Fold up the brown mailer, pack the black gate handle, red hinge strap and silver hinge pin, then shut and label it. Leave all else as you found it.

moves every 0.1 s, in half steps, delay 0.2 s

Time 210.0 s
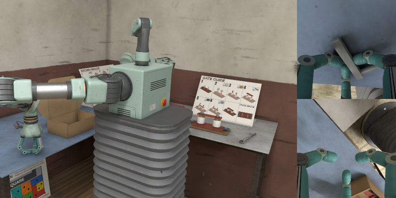C515 R469612673500600500483500401037t500473633i523513633m477513633e534562698 L375649539500600500488500599012t500521633i511493631m495495632e381562475

Lt500478486i479513480m522516475
Lt500478485
hold
Lt500479484i479513478
hold
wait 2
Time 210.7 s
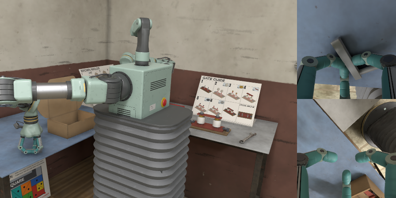C515 R469612673500600500483500401037t500473633i523513633m477513633e534562698 L375649539500600500488500599008t500519633i508494631m497494631e381562475

L501496498
L501488498
L501476498
L501458498
L501444498
L503430499
L503426499
L503442499
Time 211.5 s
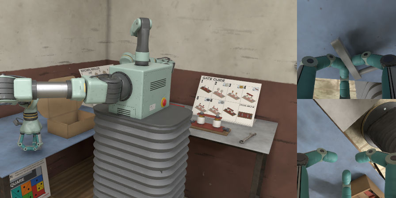C515 R469612673500600500483500401037t500473633i523513633m477513633e534562698 L374644539500600500488500599008t500519633i508493631m497493631e382559474

hold
hold
hold
hold
L519486543500484500500e480486546
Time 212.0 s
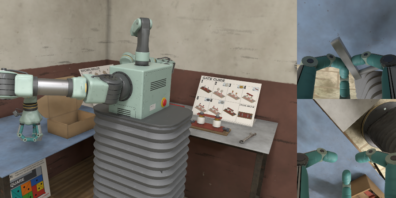C515 R469612673500600500483500401037t500473633i523513633m477513633e534562698 L375634539500600500488500599008t500519633i508493631m497493631e383555472

L536474586500468500500
L552466622500456500500
L557466630500452500500
L557472633500454500500
L557476630500458500500
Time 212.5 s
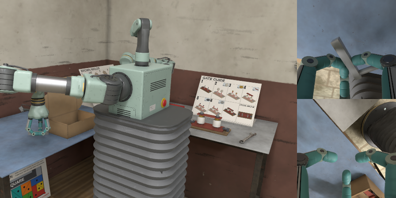C515 R469612673500600500483500401037t500473633i523513633m477513633e534563698 L380631553500600500470500595008t500519633i508493631m497493631e378553483

L557482630500462500500
L557484630502464501500
L556486632502464501500
L556486632502464501500
L556488632500462500500
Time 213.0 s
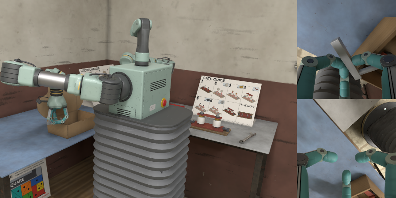C515 R469612673500600500483500401037t500473633i523513633m477513633e534562698 L392627582500600499443501582008t500519633i508493631m497493631e373552513

L554490631503458499500
L551504627502454501500
L546526617502452501500
L532566584502464501500
L518596545
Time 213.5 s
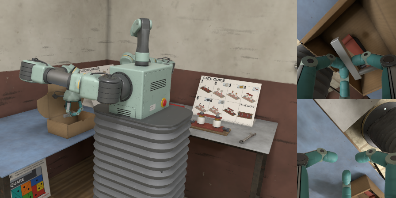C515 R469612674500600500483500402037t500473633i523513633m477513633e534562698 L403626610500600499421500561008t500519633i508493631m497493631e377555543

L505592512502492501500
L500564500
L499532497
L502516497
L502506497
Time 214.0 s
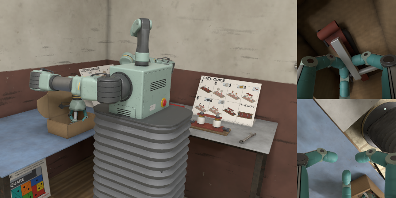C515 R469612673500600500483500401037t500473633i523513633m477513633e534562698 L406642619500600500413500550008t500519633i508493631m497493631e382567555

hold
hold
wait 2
Lt500484489i483511484m517513482
Lt500494497i494504496m506505495
Lt500501500i501500500m499500500
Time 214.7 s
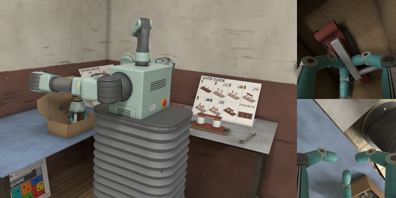C515 R469612674500600500483500401037t500473633i523513633m477513633e534562698 L406644619500600500414500550008t500519633i508493631m497493631e382569555

Lt500502500i502499500m498499500
Lt500503500i503498500m497498500
Lt500504499i503498500m497498499
Lt500507499i508496501m486494500
Lt500503499m486496501
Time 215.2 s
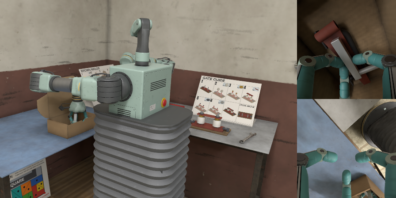C515 R469612674500600500483500401037t500473633i523513633m477513633e534562698 L406644619500600500414500550014t500522633i511492631m495492632e382569555

Lt500498500i506498501m489498501
hold
hold
hold
hold
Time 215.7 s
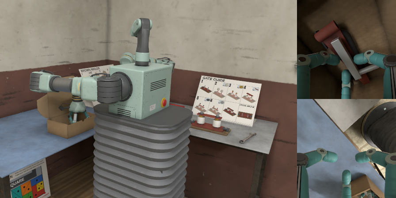C515 R469612674500600500483500401037t500473633i523513633m477513633e534562698 L406644619500600500414500550029t500523633i519489632m481488632e382569555

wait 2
L501484498
L501468498
L501434498
L500406496
L500382496
L500380496
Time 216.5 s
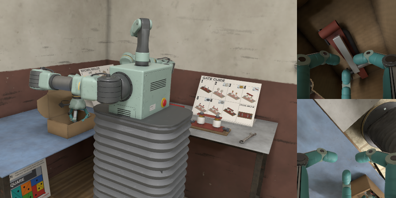C515 R469612674500600500483500401037t500473633i523513633m477513633e534562698 L406638619500600500414500550029t500523633i519489632m481488632e382566555

L502412497
L501452498
L501486498
hold
hold
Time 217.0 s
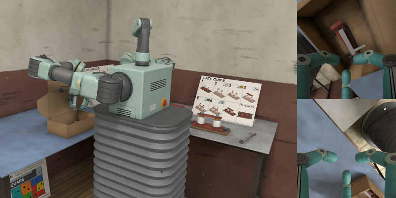C515 R469612674500600500483500402037t500473633i523513633m477513633e534562698 L406619619500600500414500550029t500523633i519489632m481488632e382552553

Ri501500500m499500500 L502498497
Rt500494505i506503505m494503505
Rt500480513i521512514m479512514
Rt500459514i532519514m468519514
Rt500457508i537521508m463521508
Rt500469501m474515501
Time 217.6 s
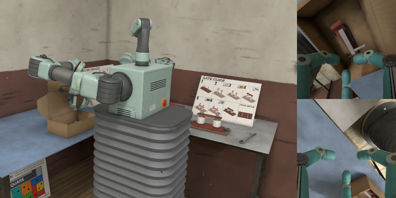C515 R469612674500600500483500401054t500465639i530517640m470517640e534562698 L406619619500600500414500550029t500523633i519489632m481488632e382552553

Rt500484498i517510498m483510498
hold
Rt500497499
R499498495t500503500i498499500m502499500 L500496496501500498500t500503500i503498500m497499500
R482502480500488500500t500515500i490494500m510494500 L489478482510492499500t500510502i511494503m490495503
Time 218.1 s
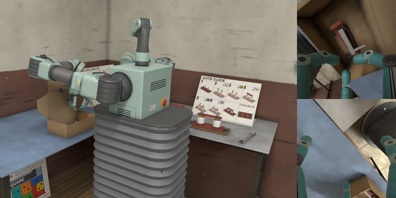C515 R469612674500600500483500401142t500419647i570540647m430541647e534562698 L406619619500600500414500550029t500523633i519489632m481488632e382552553

R461508464503476499500t500513500i490494500m510494500 L475456467522482499500t500513507i517490513m483491513
R443512446503466499500t500509499i491495499m509495499 L464436454531474499500t500523513i520489513m480488513
R436514440503462499500t500505499i491495499m509495499 L460432449534470497500t500525511i522488509m478487509
R434514439503462499500t500504500i490494500m509495500 L462432450534470497500t500519506
R435516441503462499500t500505500i496497500m504498500 L464434454534470494500
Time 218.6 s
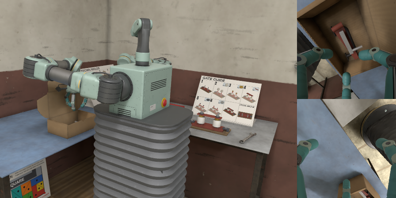C515 R464613669500600501494501400121t500433647i560535647m440535647e526563699 L403614616500600509410496543064t500538641i535479643m464480644e378551544

R434516443504462500500t500506500i496498500m504498500 L465434457534472494500
R432516442503462502500t500499500i494497500m505497500 L464436458533472491500t500502499i501499500
R431514439503462502500t500510501i479488499m521488499 L464438458534472490500
R432514438503462499500t500503500i501500500m501499500 L463440460533472487500
R430514437503462499500i506503500 L458442464531472486500
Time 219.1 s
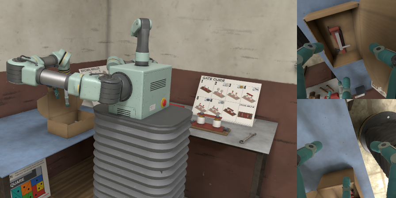C515 R449617657500600503522503402102t500439647i550529647m449530647e504564699 L395600607499594534403491521099t500557647i550471646m450471646e373552520

R430514437503462499500i510506500 L454444471530472485500
R429514436503462499500 L449446477525472485500
R430514437503462499500m498501500 L446450485522472483500
R439510446503468499500 L441454491517474482500
R453508457503474499500 L438458496515474481500
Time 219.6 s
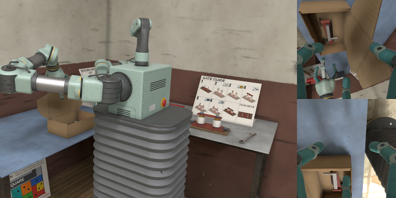C515 R434621644500600505549505413099t500442647i550529647m451528647e482565692 L385587600499584554400500499099t500558646i550471647m450471646e373556502

R473504475502484501500 L435464501514474480500
L435470509514474480500
R499498497 L440496520518480485500
L450526531523490492500e498548499
L472560537526502503500
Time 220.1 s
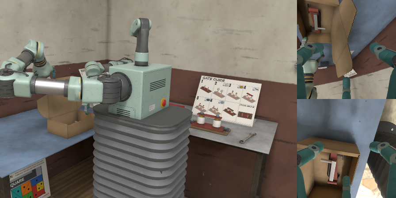C515 R424623635500600507563506423099t500443647i550529647m450529647e469565686 L371579600499577564403515480099t500558646i550471647m450471646e374558497

L492578537525510512500
L507576532521512515500
L514560524517510514500
L510534515511506509500
L508514507506504506500
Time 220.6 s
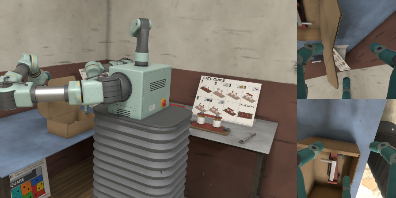C515 R424623635499600507563506423099t500443647i550529647m450529647e469565686 L365590608499565576403517483099t500558646i550471647m450471646e374571496

hold
hold
hold
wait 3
L503498502
hold
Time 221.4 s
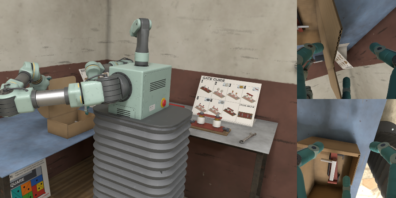C515 R424623635499600507563506423099t500443647i550529647m450529647e469565686 L366594610498561579402514487099t500558646i550471647m450471646e375576495

hold
hold
R503536499 L505496499
R503574502 L508494498501500503500
R504606500
R504606500499500502500 L504496500503504502500
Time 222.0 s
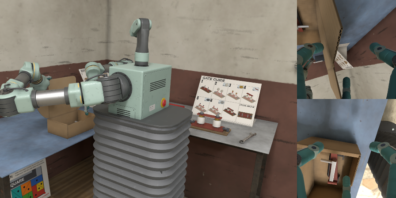C515 R424626635499600507563506423099t500443647i550529647m450529647e469565686 L366594610498561579402514487099t500558646i550471647m450471646e375576496

R504580498 L503496502515520502500
R505550499 L503494502530540504500
R503526499 L502492501544556504500
R504514498 L502490501548562509500
R503510499 L510488503541568517500
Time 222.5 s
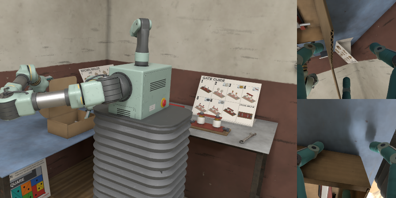C515 R425644636499600506563506423099t500443647i550529647m450529647e470578685 L367594610509553584401513502099t500558646i550471647m450471646e376579494

L519486507530568529500
L529484510514562543500
Rm498501501 L536486509503542559500i499503500
Rm497501501 L541490505496514574500i499506501
L543494502496494583500i497507501m500497500
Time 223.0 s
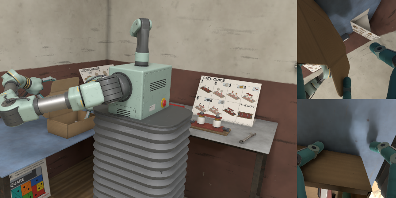C515 R424645635498600505563505423099t500443647i550529647m451528646e471580685 L371591611542539582413492549102t500558646i552466646m450473647e376587500

L541498501494486587500m501495500
Rm498502501 L538502506489486584500i497510500
Rm498504501 L532508512478488578500i497511500m501494500
L523512511466486566500i497513500
L513516510452484551500i498513500m501488500
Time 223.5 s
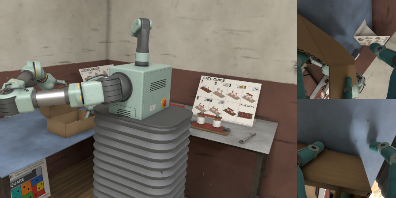C515 R425645635498600505563505423099t500443647i550529647m449526646e471580686 L378592612510560579429449548101t500558646i549463646m449477646e374576498

Rm499505501 L504518505434472534500i499514501m502485501
Rm500506501 L502522501415452515500i501513500m503483501
L501524498405432505500i502511500m504482501
Rt500499500m501507501 L496518495407424501500i503508500m506486501
Rm502507501 L495510493421426501500i502496500m505495500
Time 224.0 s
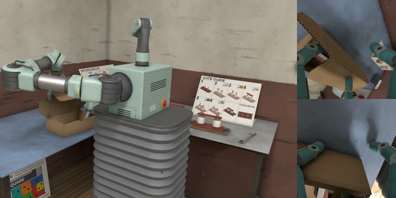C515 R424644635497600505563506422100t500443647i550529647m448527646e471580686 L380595612480586546432453556100t500558646i548476647m445470646e372556514

L493506489439432497500i501491500m507498500
Rm503505501 L493504489458448497500m507501501
Rm504505501 L495502493478468499500i500495500m505504501
Rm505505501 L506494490m503506501
L531480479m502508501
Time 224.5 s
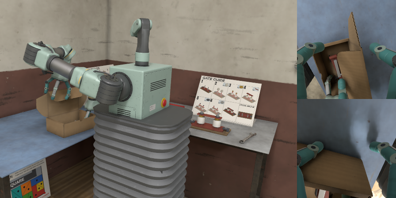C515 R424645636497600505563505422102t500442647i550529647m447529646e472580686 L378598609474596488408479533102t500558646i550473647m453459646e382537545

Rm505505501 L542458471m502508501
Rm505505501 L540440475m501507501
Rm506505501 L520428486m499506501
L500422500m499505500
L468436500506496494500m498505500
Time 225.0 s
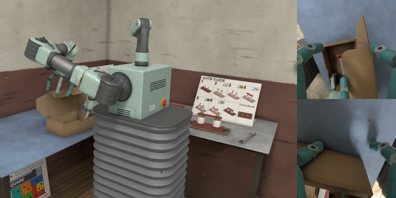C515 R424644636497600505562505422101t500442647i550529647m448529647e472580686 L384591605474595486407479531099t500558646i550471647m454467647e384532546

Rm506505501 L423472485520490482500m497506500
L384514465534484469500m496505500
Rm507504500 L367548451543476462500m497504500
L375572448544472461500m498502500
Rm507503500 L400594454542468460500
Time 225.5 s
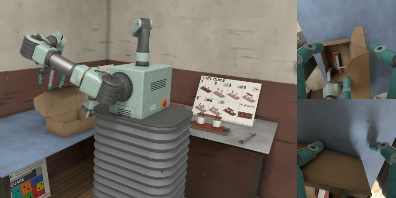C515 R424644636497600504562505422102t500442647i550529647m448530647e471580686 L372584603486599496404487523099t500558646i550471647m450473647e382530538

L431616460538470458500m499500500
L462638466538470455500m499499500
Rt500501500m505502501 L485642475534474457500
L496626479528480463500m500499499
L501590487520486474500
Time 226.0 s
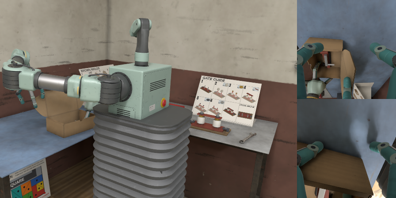C515 R424645635497600505562505422101t500442647i550529647m450531646e472580686 L354607595516595526401516502100t500558646i550471647m449472647e372556517

L503548495511492485500
Rm504501501 Lm499501500
hold
Lm498502501
Rm504501502
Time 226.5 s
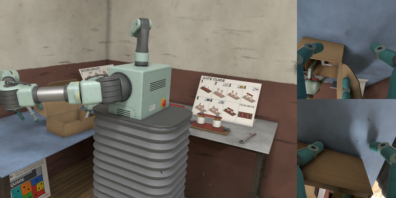C515 R424645635497600505563505422100t500442647i550529647m450530646e472580686 L354622593527588538405531497099t500558646i550471647m451470646e373574509

Rm504500502 L495498488500502500500
L481498461500504500500
Rm504500501 L461496440500506500500
L443496435500508500500
L431498455500508500500
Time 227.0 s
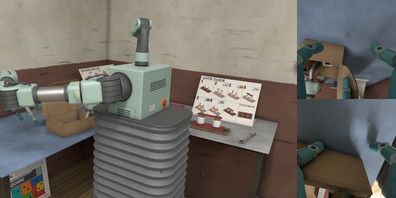C515 R424644635497600504563505422100t500442647i550529647m450530647e472580686 L353622590528588538405531498100t500558646i550471647m450471647e373574508

Rm504500501 L424502495499510502500
L431502536499510502500m501499500
Rm503500501 L447504568499508502500
L475504583
Rm503499501 L510504587499502502500
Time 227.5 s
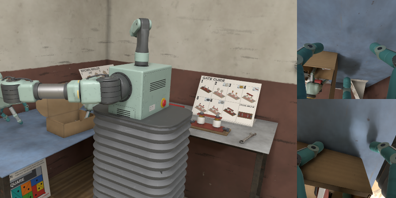C515 R424644635497600504563505422100t500442647i550529647m450530647e472580686 L337623586530588536405531505100t500558646i550471647m449472647e372570514

Rt500499500 L537504568
L556504530
L565502491
L566496462
Rm504498501 L564490449e494520406
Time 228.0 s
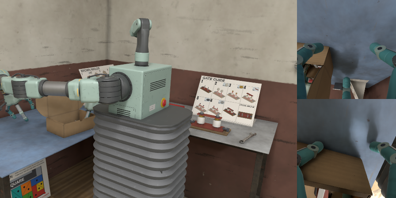C515 R424644635497600504563505422101t500442647i550529647m449530647e472580686 L341624600531589535405530506100t500558646i550471647m449471647e374570531

Rt500501500 L556488447
L551488451
L557490457
Rm504499500 L567490467
L573492482
